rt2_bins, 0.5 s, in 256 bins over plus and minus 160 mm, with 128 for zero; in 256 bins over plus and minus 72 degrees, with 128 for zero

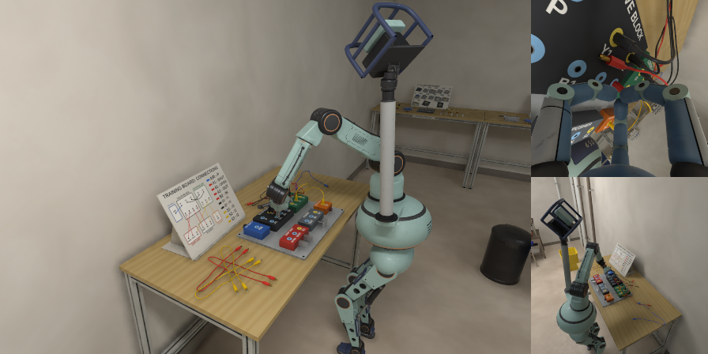R 386 246 907, 32 -68 -66, 16 -64 75, 5, tips 0 -12 132, 8 5 131, -8 7 131. Base. Camera -302 1486 1661, 49 -78 -39, -85 -53 0

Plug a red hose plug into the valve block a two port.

0 130 126 136 135 129 127 215 128 122 128 133 131 129 122 130 128 128 128 128
